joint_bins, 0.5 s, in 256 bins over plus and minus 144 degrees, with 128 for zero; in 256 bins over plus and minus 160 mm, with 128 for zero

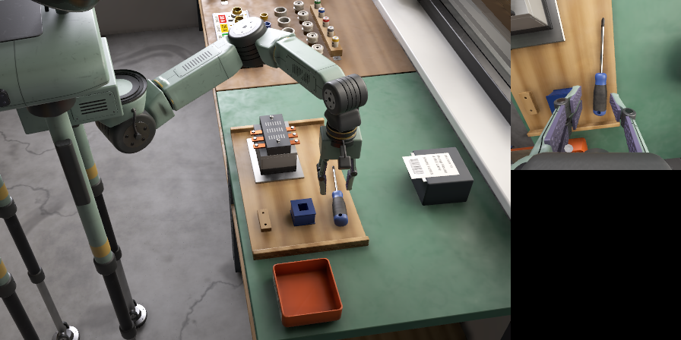R joints -20 106 79 98 73 98 26, 654 -263 89, 1 -1 -100, 96 -29 1, 47. Torso joints 601. Base. Camera 219 -1094 1012, 20 69 -69, 96 -30 -1

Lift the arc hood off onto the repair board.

115 131 119 136 121 132 126 148 128 128 128 128
